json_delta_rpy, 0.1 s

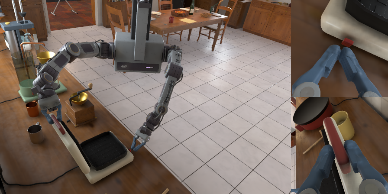R 663 -340 1225, 82 42 -39, 38 -91 -18, 14. L 544 -19 937, 58 -53 -61, -68 -74 0, 0. Camera 1315 -88 1791, -82 10 -56, 6 99 9

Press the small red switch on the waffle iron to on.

{"right": {"grip": 0.00}, "left": {"position": {"x": 1.5, "y": -1.9, "z": 0.7}, "grip": 0.01}}
